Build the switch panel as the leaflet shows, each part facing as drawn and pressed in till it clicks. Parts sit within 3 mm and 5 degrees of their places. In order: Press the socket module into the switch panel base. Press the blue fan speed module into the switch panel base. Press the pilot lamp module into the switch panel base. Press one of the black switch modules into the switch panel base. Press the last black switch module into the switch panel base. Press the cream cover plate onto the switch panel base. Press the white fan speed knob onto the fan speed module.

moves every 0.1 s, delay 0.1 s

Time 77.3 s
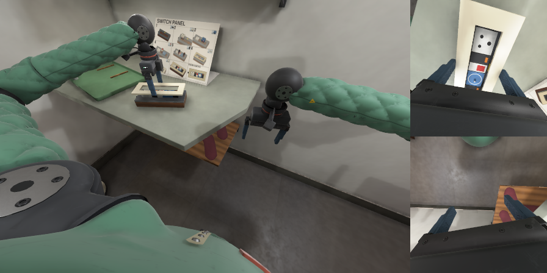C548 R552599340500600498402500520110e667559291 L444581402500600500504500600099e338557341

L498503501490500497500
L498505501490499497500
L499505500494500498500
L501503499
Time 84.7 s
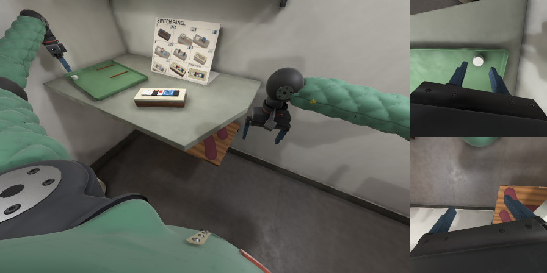C548 R553599339500600498402500520110e668559291 L299584460500600500435500576050e341554343

L502516498
L501518497
L501515498
L501514498
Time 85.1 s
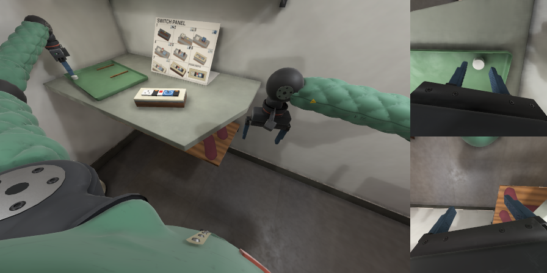C548 R553599339500600498402500520110e668559291 L299590460500600500435500576050e340556342

L501513498
L500507498
hold
hold
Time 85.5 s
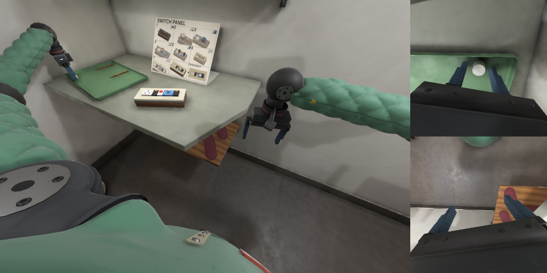C548 R553599339500600498402500520110e668559290 L299596460500600500435500576050e339557341

L501498498500500500469
L501498498
hold
hold
hold
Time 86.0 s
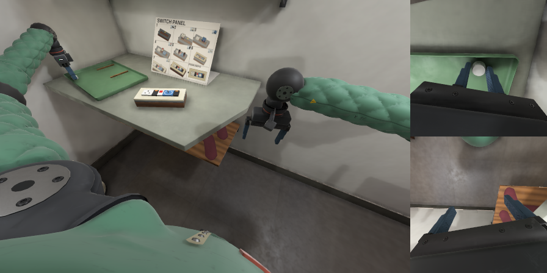C548 R553599339500600498402500520110e668559291 L299596460500600500435500576029e339557341

hold
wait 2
L501481498
L502464498
L506456496501500500500
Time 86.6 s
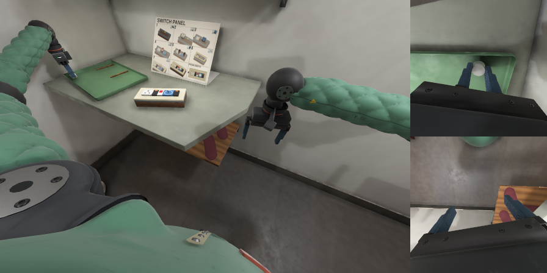C548 R553599339500600498402500520110e668559290 L299591460500600500435500576028e340556341

L514460493
L530470487
L546482481
L556491477
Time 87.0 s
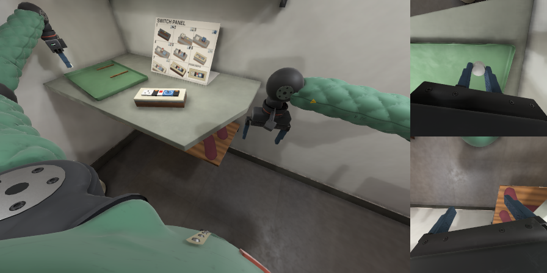C548 R553599339500600498402500520110e668559290 L308577457499600500435499576028e337553338

L560496475
L563498475
L563499475
L562499476
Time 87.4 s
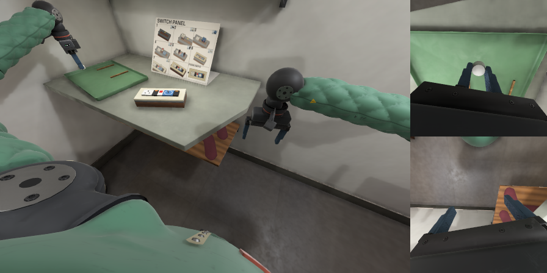C548 R553599340500600498402500520110e668559291 L333576447499600501435499576028e328549324

L563499475
L562498475
L561499476
L563499475
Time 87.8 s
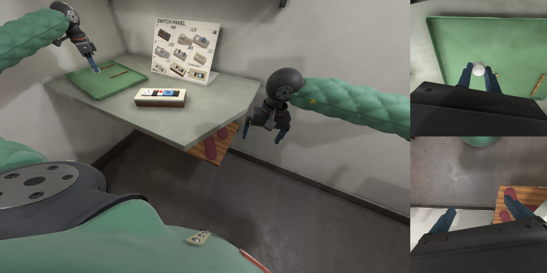C548 R553599340500600498402500520110e668559291 L359576437499600501435499576028e325545318

L562499476
L563499475
L563499476
L563498475
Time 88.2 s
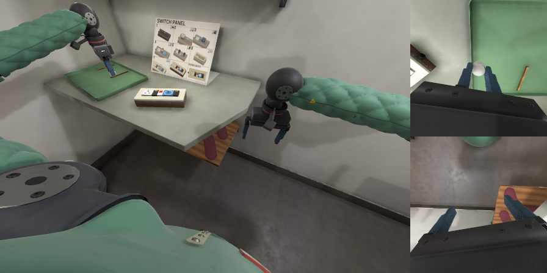C548 R553599340500600498402500520110e668559291 L385576428499600501435499576028e325545318

L561498476
L562499476
Re498502503 L561499476e515514528
L563499475e518514532
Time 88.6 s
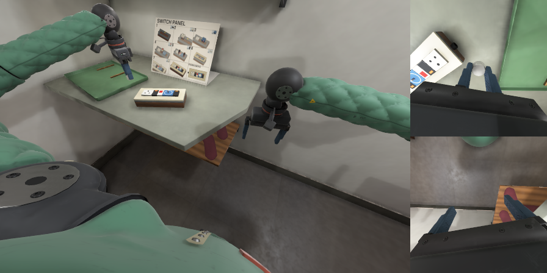C548 R552599340500600498402500520110e667559291 L410576418500600501435499576028e328550325

L563497476e520514533
L562498476e523517535
L557498477
L552499479
